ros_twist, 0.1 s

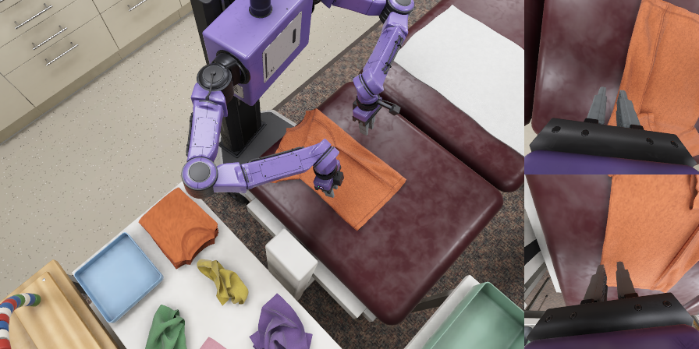R 489 -224 851, 25 5 -97, -20 98 0, 20. L 462 34 855, 22 -2 -98, -7 -100 0, 22. Base. Camera 619 -691 2024, -27 30 -92, 80 60 -4

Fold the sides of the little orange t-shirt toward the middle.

right_twist: {linear: {x: -0.125, y: 0.075, z: -0.019}, angular: {x: -0.09, y: 0.12, z: 0.48}}
right_gripper: {position: 0.024}
left_twist: {linear: {x: 0.201, y: -0.064, z: -0.031}, angular: {x: -0.01, y: -0.28, z: 0.19}}
left_gripper: {position: 0.025}
cmd_vel: {linear: {x: 0.000, y: 0.000}, angular: {z: 0.00}}
